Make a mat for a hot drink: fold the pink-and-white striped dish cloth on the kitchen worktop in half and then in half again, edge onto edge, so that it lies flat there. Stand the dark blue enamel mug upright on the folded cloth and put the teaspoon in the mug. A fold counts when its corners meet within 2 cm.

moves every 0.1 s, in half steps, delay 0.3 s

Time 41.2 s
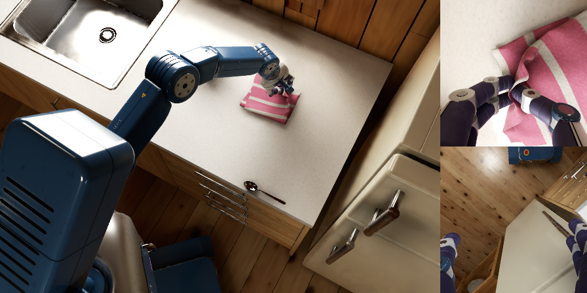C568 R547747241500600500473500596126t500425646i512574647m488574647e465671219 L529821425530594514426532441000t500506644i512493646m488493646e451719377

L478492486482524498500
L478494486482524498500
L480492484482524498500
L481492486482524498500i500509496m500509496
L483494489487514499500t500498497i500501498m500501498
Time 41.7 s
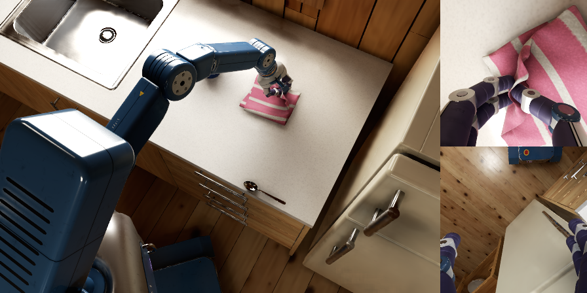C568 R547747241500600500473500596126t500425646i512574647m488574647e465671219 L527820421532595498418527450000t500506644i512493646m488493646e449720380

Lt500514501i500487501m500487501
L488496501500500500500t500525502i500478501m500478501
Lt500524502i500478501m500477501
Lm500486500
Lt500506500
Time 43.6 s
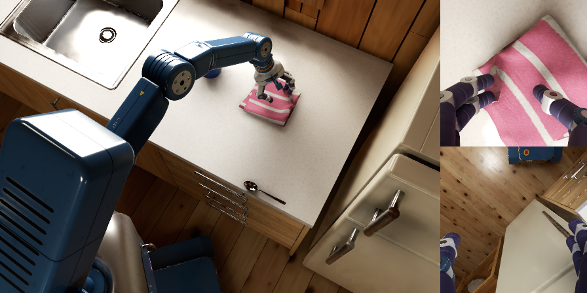C568 R547747241500600500473500596126t500425646i512574647m488574647e465671219 L528820420534593490414527456046t500532645i512469646m488469646e449723381

L539494515522486490500
L534488516521486491500
L516472509517488493500
L491458504512488499500t500506500i500494500m500494500
L460462500502486511500t500513500i500487500m500487500
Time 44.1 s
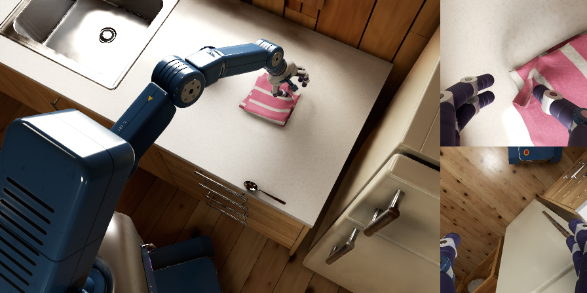C568 R547747241500600500473500596126t500425646i512574647m488574647e465671219 L540819424541591509421540453046t500532645i512469646m488469646e455724376

L432480499493486522500
L415498499489484527500t500507500
L408508499487484530500
L408510499487484530500i500499500
L407508497487484530500
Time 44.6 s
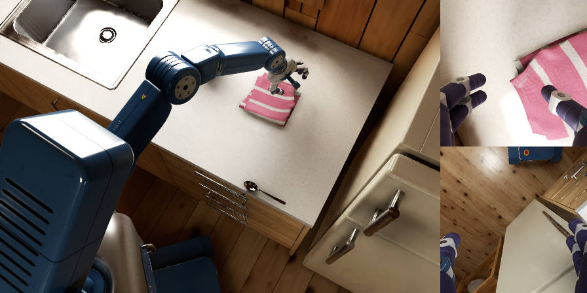C568 R547747241500600500473500596126t500425646i512574647m488574647e465671219 L531813424530594513423532445070t500544645i512457647m488457646e451716376

L405508498486482529500
L411508499486484529500
L438504500492488520500
hold
L487496499
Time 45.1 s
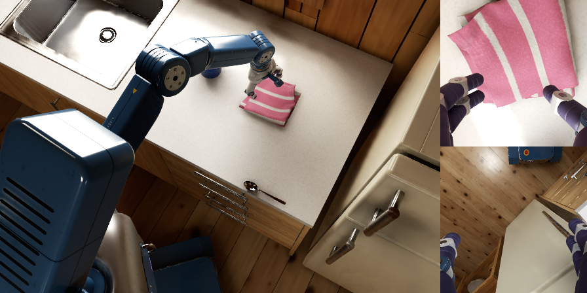C568 R547747241500600500473500596126t500425646i512574647m488574647e465671219 L510817424505600502426505432072t500545646i512456646m488456646e445716380

hold
L489500498
L486520497
L484540498
L487540499
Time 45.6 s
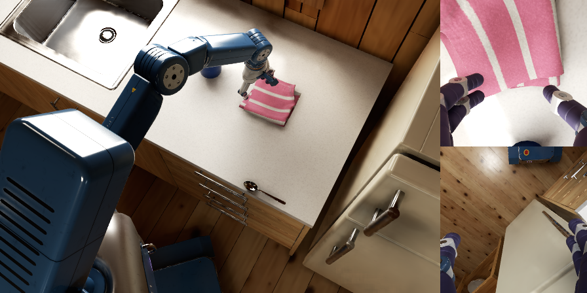C568 R547747241500600500473500596126t500425646i512574647m488574647e465671219 L507817424501600501428502431072t500545646i512456646m488456646e445716380

L490526499
L490508499500500500500
hold
hold
hold
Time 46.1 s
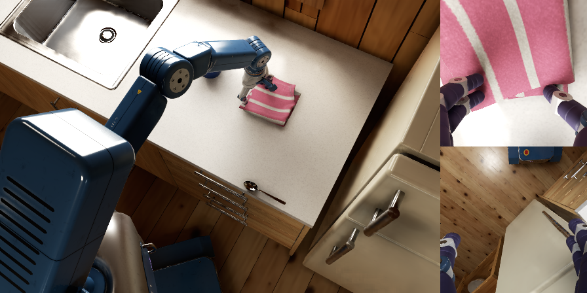C568 R547747241500600500473500596126t500425646i512574647m488574647e465671219 L507825423501600501427502431072t500545645i512456646m488456646e448720381

L490500499m500500501
Lt500503500i500498500m500497501
L490502499i500497500
L491502501t500506500i500494500m500494500
Lt500506500m500493500
L492502503t500508500i500493500m500491500
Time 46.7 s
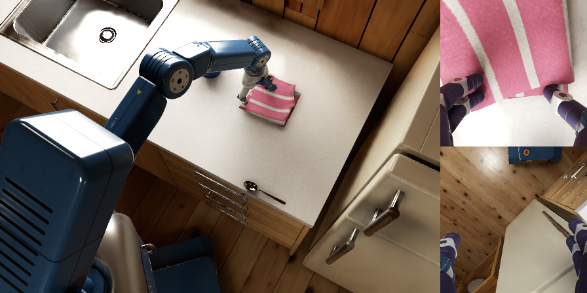C568 R547747241500600500473500596126t500425646i512574647m488574647e465671219 L507825423502600501427502431073t500546645i512455646m488456647e448721381

Lt500508500i500494500m500491500
L491502504t500508500i500495500m500491500
Lm500490500
hold
Li500499500
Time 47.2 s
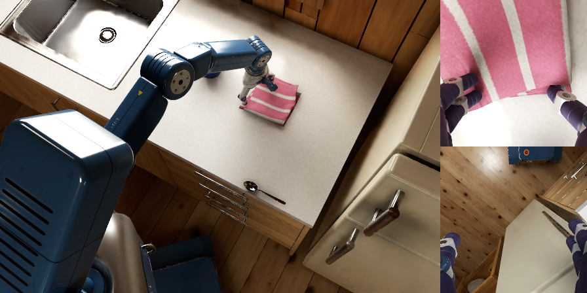C568 R547747241500600500473500596126t500425646i512574647m488574647e465671219 L507825424501600501427502431085t500552646i512448647m488452647e448721380

Lt500499500m500497500
Lt500493500i500503500m500503500
Lt500487500i500508500m500508500
Lt500482499i500513500m500513500
hold
L490502499t500492499i500506500m500507500
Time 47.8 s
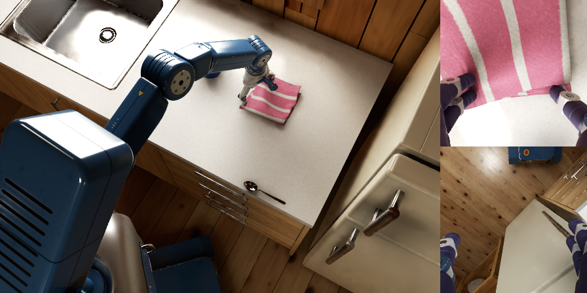C568 R547747241500600500473500596126t500425646i512574647m488574647e465671219 L508825424501600501427502431084t500550645i512449647m488448647e449721380

Lt500498500
Lt500495500i500507500m500508500
Lt500497500i500505500m500507500
hold
Li500503500m500504500
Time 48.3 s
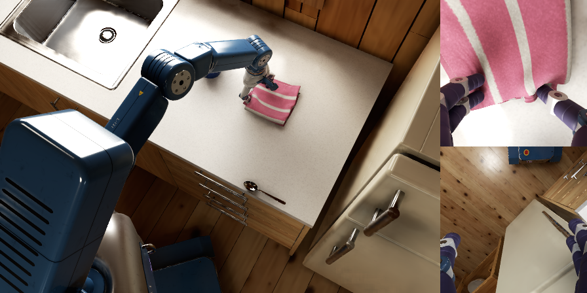C568 R547747241500600500473500596126t500425646i512574647m488574647e465671219 L508825424502600501427502431061t500536645i512458646m488457646e449721380

hold
hold
Lt500500501
hold
hold
Lt500501500i500501500m500501500
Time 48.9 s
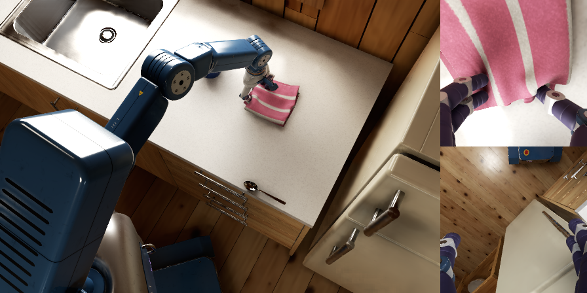C568 R547747241500600500473500596126t500425646i512574647m488574647e465671219 L508825424502600501427502431055t500534645i512462646m488462646e449721380

Lt500506500i500496500m500497500
Lt500513500i500491500m500491500
Lt500515500i500489500m500489500
Lt500513500i500489500m500489500
Lt500510500i500492500m500492500
Lt500507500i500494500m500494501
hold
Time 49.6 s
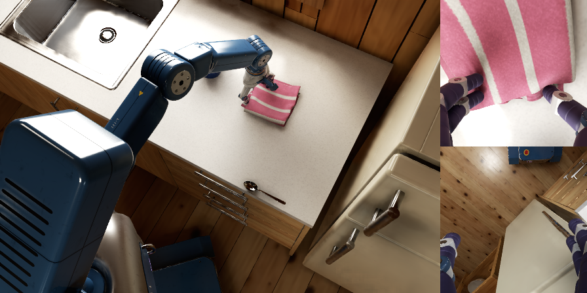C568 R547747241500600500473500596126t500425646i512574647m488574647e465671219 L508825424502600501427502431081t500549645i512452646m488451646e449722380

L488498501t500507500i500492500m500493501
L488496501t500507500i500492500m500493500
L487490502
L484482501i500501500
L484468501t500497500i500499500m500496499
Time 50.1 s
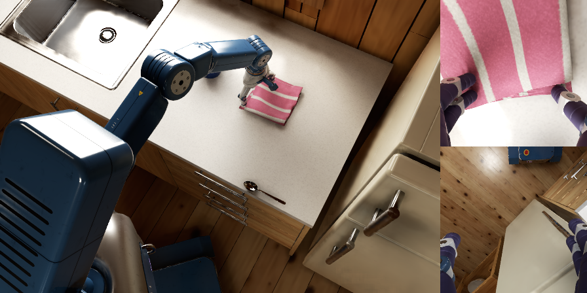C568 R547747241500600500473500596126t500425646i512574647m488574647e465671219 L508825424502600501427502431096t500558645i512444647m488445647e448721380

L493450497t500489501i500504501m500504501
L511446488500492500500t500483501i500508501m500510501
L539460472498482497500t500501500i500501500m500501500
L560480460497474495500t500499500i500503500m500503500
L571492455494470494500t500507499i500500499m500500499
